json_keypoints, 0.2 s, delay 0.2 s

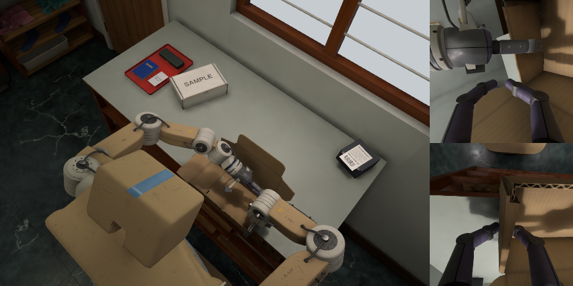R 402 -125 32, 29 7 -95, -1 100 7, 3, tips 0 -9 144, 0 11 145. L 439 -107 127, 7 -91 -42, 26 42 -87, 13, tips 0 15 146, 0 -15 146. Base. Camera -29 -242 1227, 40 33 -85, 67 -74 2
{"right": {"points": [366.8, -133.4, 146.0, 401.8, -136.4, 30.7, 401.5, -113.1, 32.4], "thumb": [0.0, -9.3, 144.0], "index": [0.0, 10.8, 144.8]}, "left": {"points": [430.3, 2.1, 177.5, 442.9, -99.7, 113.0, 434.2, -113.6, 141.8], "thumb": [0.0, 15.0, 145.7], "index": [0.0, -14.7, 146.1]}, "base": [0.0, 0.0, 0.000]}

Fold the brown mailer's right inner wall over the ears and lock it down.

{"right": {"points": [366.8, -134.4, 145.0, 401.8, -135.9, 29.8, 401.6, -115.4, 31.3], "thumb": [0.0, 11.8, 132.0], "index": [0.0, -19.1, 127.8]}, "left": {"points": [431.9, -51.0, 161.2, 442.7, -156.5, 102.5, 436.9, -168.9, 133.5], "thumb": [0.0, 15.3, 145.7], "index": [0.0, -15.3, 146.2]}}
